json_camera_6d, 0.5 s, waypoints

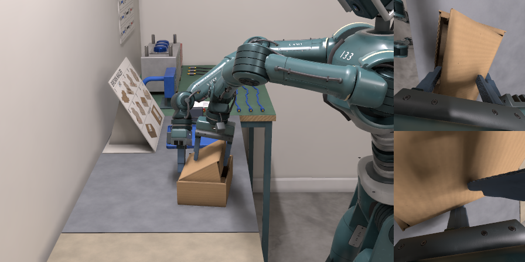R -48 117 1663, -2 100 -4, -15 -4 -99, 0. L 42 83 1617, -13 93 36, -98 -18 10, 78. Base. Camera 727, -2 -94 -34
{"right": {"position": [-0.048, 0.117, 1.663], "rotation": [0.989, 0.011, -0.150, -0.150, -0.044, -0.988], "gripper": 0.000}, "left": {"position": [0.042, 0.083, 1.617], "rotation": [-0.156, 0.335, -0.929, -0.979, -0.177, 0.101], "gripper": 0.078}, "base": [0.000, 0.000, 0.000]}

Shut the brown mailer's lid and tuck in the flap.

{"right": {"position": [-0.048, 0.117, 1.663], "rotation": [0.989, 0.010, -0.150, -0.150, -0.045, -0.988], "gripper": 0.000}, "left": {"position": [0.057, 0.096, 1.619], "rotation": [-0.155, 0.336, -0.929, -0.985, 0.019, 0.171], "gripper": 0.100}, "base": [0.000, 0.000, 0.000]}
